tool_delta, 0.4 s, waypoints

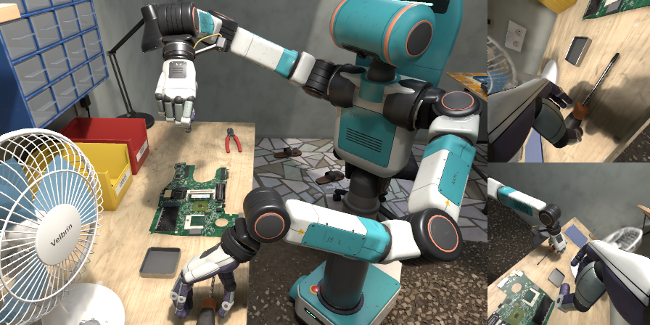R -115 307 628, 0 100 0, 4 0 -100, 19, tips 16 22 105, 17 75 105, 6 36 86, -9 31 79, -18 32 70. L -72 547 378, -4 92 -39, 98 -4 -20, 50, tips 15 -15 122, 21 -80 123, 3 -80 123, -13 -81 119, -28 -82 106. Camera 1455, 0 53 85, 100 0 0

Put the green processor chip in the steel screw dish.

R499499591500500500501t500499500i500501500m500500500r500500499l500500501 L491526448500500500501t500501500i500500500m500500500r500500500l500500499
